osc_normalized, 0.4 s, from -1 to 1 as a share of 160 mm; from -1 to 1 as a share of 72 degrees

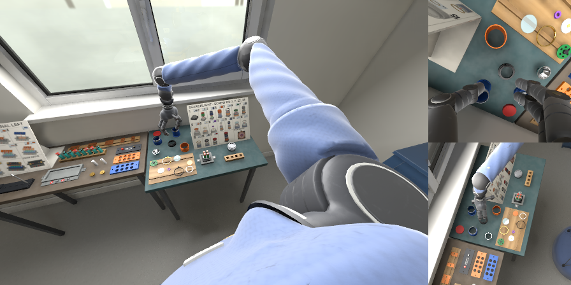R 885 -231 122, 8 7 -99, -15 99 6, 61, tips 0 -42 177, 15 41 178, -15 41 178. Head -35 46. Camera 124 -52 758, 57 -39 -72, -57 -82 0

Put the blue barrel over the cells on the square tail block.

[0.319, -0.165, -0.126, -0.035, 0.033, 0.020, 0.21, 0.000, 0.000, 0.000, 0.000, 0.000, 0.000, 0.000, 0.000, 0.000, 0.000, 0.000]
